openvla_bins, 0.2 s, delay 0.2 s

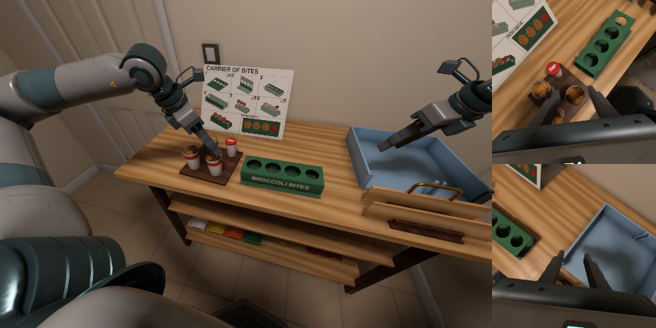R 437 -58 503, -11 38 92, 97 -18 19, 50. L -109 -61 539, 36 51 78, 52 58 -62, 71. Camera 459, 0 -73 -68

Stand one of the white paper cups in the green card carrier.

128 128 128 128 128 128 99 129 139 138 128 128 128 142
